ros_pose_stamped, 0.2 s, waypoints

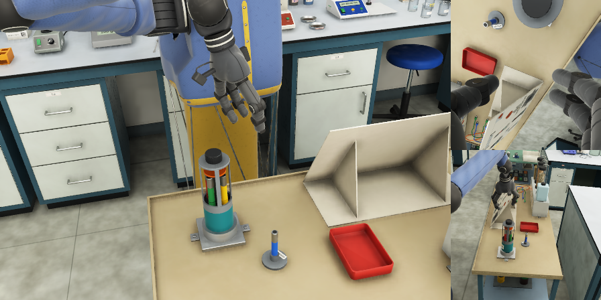R 707 -99 1111, 5 26 -96, -95 -27 -12, 69, tips 0 -48 176, 15 44 178, -15 44 178. Camera 1528 -312 1584, -82 16 -55, 22 97 -6
pose: {position: {x: 0.7070, y: -0.0992, z: 1.1112}, orientation: {x: -0.795, y: 0.591, z: 0.058, w: 0.121}}
gripper: {position: 0.0694}
thumb: {thumb_x: 0.0000, thumb_y: -0.0477, thumb_z: 0.1765}
index: {index_x: 0.0152, index_y: 0.0442, index_z: 0.1778}
middle: {middle_x: -0.0152, middle_y: 0.0442, middle_z: 0.1778}

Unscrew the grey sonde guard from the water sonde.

pose: {position: {x: 0.7152, y: -0.1263, z: 1.1266}, orientation: {x: -0.697, y: 0.712, z: 0.048, w: 0.071}}
gripper: {position: 0.0723}
thumb: {thumb_x: 0.0000, thumb_y: -0.0485, thumb_z: 0.1762}
index: {index_x: 0.0152, index_y: 0.0466, index_z: 0.1776}
middle: {middle_x: -0.0152, middle_y: 0.0466, middle_z: 0.1776}
